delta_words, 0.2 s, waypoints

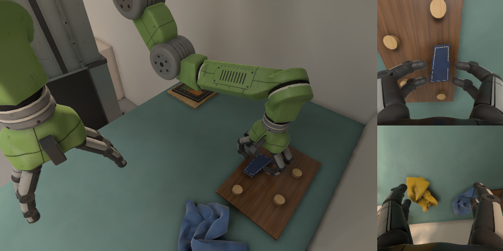R -190 321 191, 0 100 0, 75 0 66, 126, tips 18 -74 147, 18 74 147, -18 74 147, -18 -74 147. L 204 508 359, 0 100 0, -70 0 72, 48, tips 19 32 131, 18 -31 130, -18 -32 130, -18 32 131. Base. Camera 546, 0 71 70, 100 0 0

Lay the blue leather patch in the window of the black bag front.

R right 0 tipaway 0 L down 8 away 1 cw 1 open 1t500500500i500500500m500500500r500500500 B500500500
